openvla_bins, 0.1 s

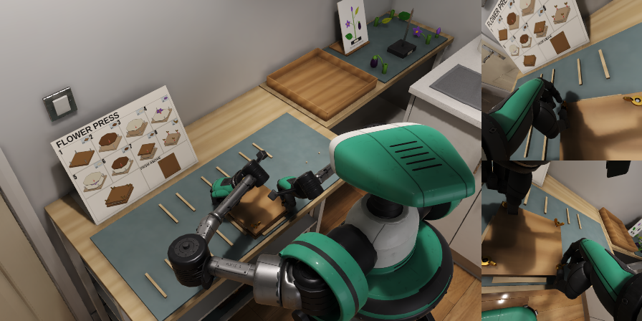R 142 138 1436, -1 70 71, -32 -67 66, 6, tips 18 32 106, 18 62 108, 6 43 74, -10 40 66, -21 39 60. L -47 134 1437, 1 70 71, 92 28 -28, 7, tips 18 -31 106, 18 -63 108, 6 -43 74, -10 -40 66, -22 -39 60. Base. Camera 1173, 0 -70 -71

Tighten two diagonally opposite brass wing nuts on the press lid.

128 128 128 128 127 127 17 127 127 128 128 128 128 128 128 128 128 128 128 128 128 128 128 128 128 128 129 129 17 128 128 128 128 128 128 128 128 128 128 128 128 128 128 128 128 128 128
